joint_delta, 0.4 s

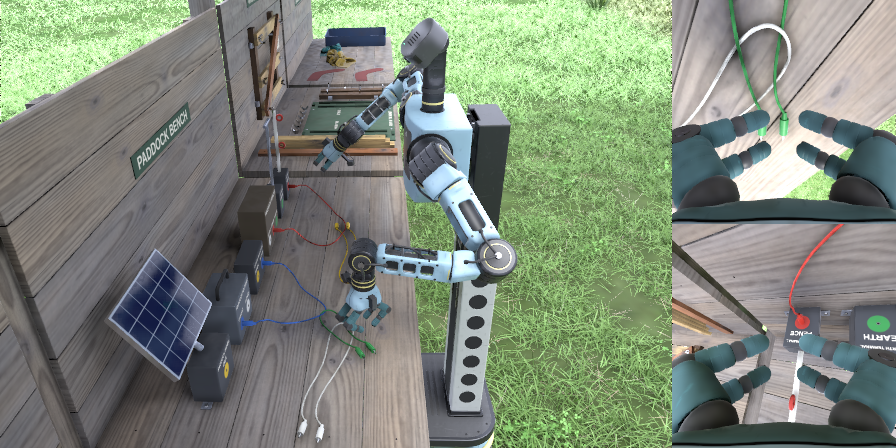R joints 38 101 -70 134 21 -56 -8, 421 -444 145, 61 -35 -71, 32 93 -18, 25, tips 19 -20 109, 19 21 109, -19 21 109, -19 -21 110. L joints -45 38 32 132 48 -95 41, 247 405 53, 1 0 -100, -82 -57 0, 24, tips 19 20 109, 19 -20 109, -19 -21 109, -19 20 109. Torso joints 786. Base. Camera 233 1498 977, 6 -87 -49, -100 -5 -4

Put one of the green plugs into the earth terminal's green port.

R500500500500500499500500t500500500i500500500m500500500r500499500 L493495507497497502493499t500500500i500500500m500500500r500500500 B500500500
